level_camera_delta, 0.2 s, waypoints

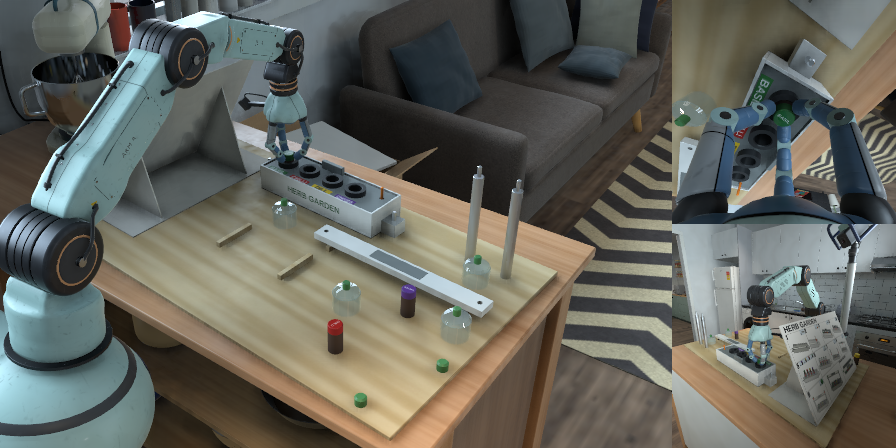R -111 795 1523, 1 100 1, 65 -2 76, 24, tips 0 -20 147, 17 10 147, -18 11 147. Base. Camera 889, 0 54 84, 100 0 0

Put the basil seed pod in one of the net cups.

R500500500500500500507t500497500i503502500m497502500
